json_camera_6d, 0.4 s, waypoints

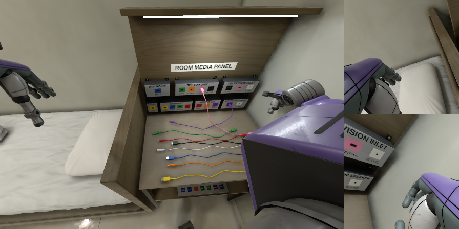R 485 -31 565, 16 58 80, 58 -71 41, 15, tips 17 26 106, 17 68 108, 6 44 74, -10 40 66. L -321 -23 287, 0 70 72, 45 64 -62, 96, tips 15 12 123, 21 -106 124, 4 -106 125, -13 -107 122. Base. Head -27 46. Camera 1377, 0 -70 -72
{"right": {"position": [0.485, -0.031, 0.565], "rotation": [-0.803, -0.393, 0.449, 0.575, -0.710, 0.407], "gripper": 0.015, "thumb": [0.017, 0.026, 0.106], "index": [0.017, 0.068, 0.108], "middle": [0.006, 0.044, 0.074], "ring": [-0.010, 0.040, 0.066]}, "left": {"position": [-0.321, -0.023, 0.287], "rotation": [0.893, -0.324, 0.312, 0.450, 0.640, -0.622], "gripper": 0.096, "thumb": [0.015, 0.012, 0.123], "index": [0.021, -0.106, 0.124], "middle": [0.004, -0.106, 0.125], "ring": [-0.013, -0.107, 0.122]}, "base": [0.000, 0.000, 0.000], "head": [-0.467, 0.799]}

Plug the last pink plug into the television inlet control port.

{"right": {"position": [0.491, 0.034, 0.584], "rotation": [-0.896, 0.040, 0.443, 0.226, -0.817, 0.531], "gripper": 0.015, "thumb": [0.017, 0.026, 0.106], "index": [0.017, 0.068, 0.108], "middle": [0.006, 0.044, 0.074], "ring": [-0.010, 0.040, 0.066]}, "left": {"position": [-0.321, -0.023, 0.287], "rotation": [0.893, -0.324, 0.312, 0.450, 0.640, -0.622], "gripper": 0.096, "thumb": [0.015, 0.012, 0.123], "index": [0.021, -0.106, 0.124], "middle": [0.004, -0.106, 0.125], "ring": [-0.013, -0.107, 0.122]}, "base": [0.000, 0.000, 0.000], "head": [-0.467, 0.799]}
